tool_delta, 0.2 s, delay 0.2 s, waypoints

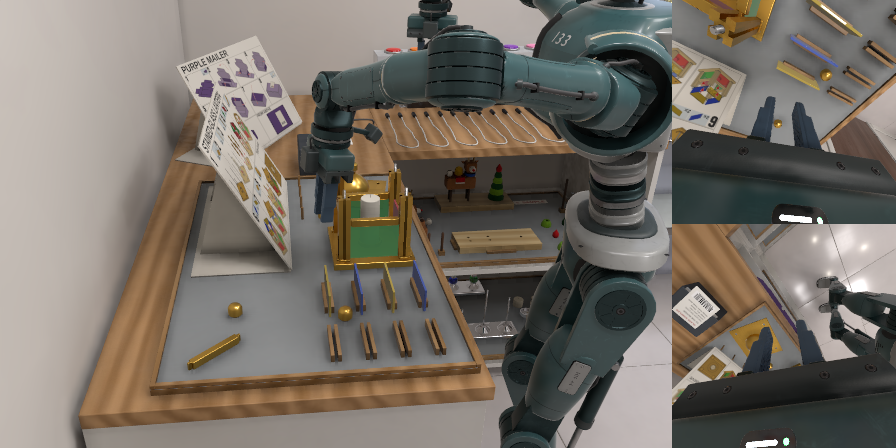R 222 380 1535, 0 100 0, 97 0 -26, 32. L -24 489 987, -11 99 -4, 34 0 -94, 24. Base. Camera 665, 0 46 89, 100 1 0

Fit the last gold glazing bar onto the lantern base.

R500501501500501499500 L403550551496487475500 B500500500
